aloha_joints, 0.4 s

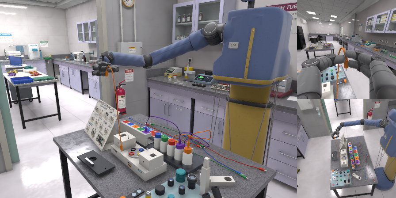R joints 36 61 -26 85 -38 44 145, 892 -440 540, 47 88 -2, 88 -47 -1, 2, tips 0 -15 158, 15 4 160, -15 14 162. Torso joints 917. Base. Camera 1550 465 690, -71 -65 -27, -67 74 -1
[0.622, 1.073, -0.455, 1.479, -0.659, 0.760, 2.529, 0.01, 0.000, -0.015, 0.158, 0.015, 0.004, 0.160, -0.015, 0.014, 0.162, 0.917, 0.000, 0.000, 0.000]

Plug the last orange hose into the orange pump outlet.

[0.368, 1.110, -0.224, 1.726, -0.450, 0.438, 2.706, 0.00, 0.000, -0.008, 0.155, 0.015, -0.001, 0.157, -0.015, 0.006, 0.157, 0.917, 0.000, 0.000, 0.000]
